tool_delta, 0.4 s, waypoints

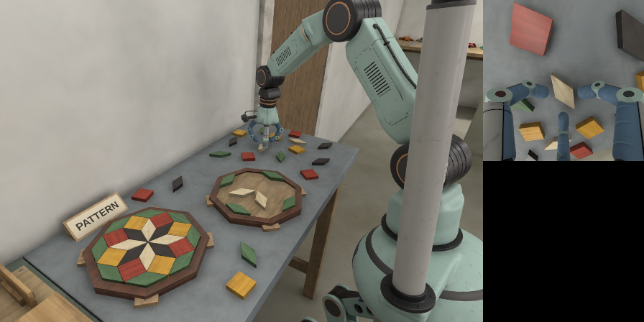R 101 504 1032, -1 100 1, 3 -1 100, 48, tips 0 -32 133, 28 16 133, -28 16 132. Base. Camera 525, 2 49 87, 100 -3 0

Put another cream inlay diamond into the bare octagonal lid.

R501497509500500500490t500505500i496498500m504498500 B500500500
